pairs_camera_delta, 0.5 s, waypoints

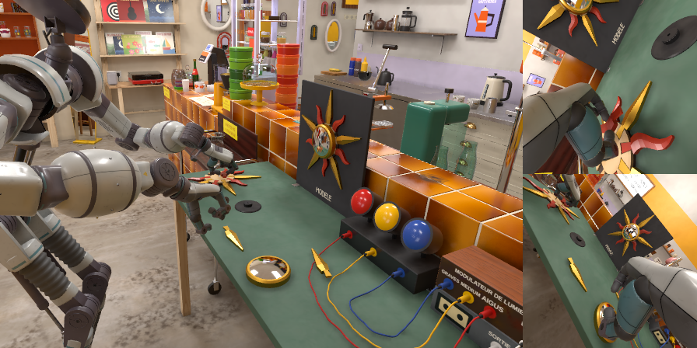R -128 147 1122, 35 88 33, 60 -48 64, 21, tips 24 29 133, 25 87 136, 9 54 93. L -170 -1 1738, -2 68 73, -99 9 -11, 10, tips 23 -36 133, 26 -77 135, 9 -56 79. Base. Camera 707, 2 -93 -38

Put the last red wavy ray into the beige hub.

R: position x=+0 y=+0 z=+0 rotation rx=-0.1 ry=+0.0 rz=+0.0 grip=+1 thumb thumb_x=+0 thumb_y=+0 thumb_z=+0 index index_x=+0 index_y=+0 index_z=+0 middle middle_x=+0 middle_y=+0 middle_z=+0 | L: position x=-61 y=-32 z=+102 rotation rx=+1.0 ry=-12.7 rz=-5.1 grip=-10 thumb thumb_x=+0 thumb_y=-6 thumb_z=-2 index index_x=+1 index_y=+6 index_z=-2 middle middle_x=+0 middle_y=+0 middle_z=+0 | base forward=+0 left=+0 turn_left=+0.0
